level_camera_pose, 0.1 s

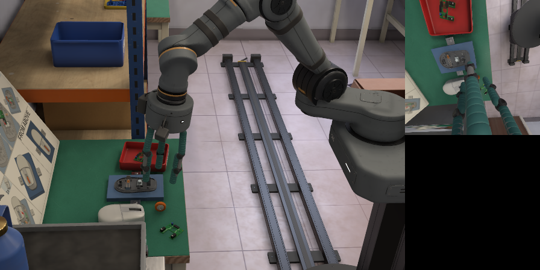R -72 770 1042, -13 99 -1, 80 11 59, 57. Camera 851, 2 54 84, 100 -4 0
R482693511487599499580511559057

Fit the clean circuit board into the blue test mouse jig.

R485694500491600499594508533060
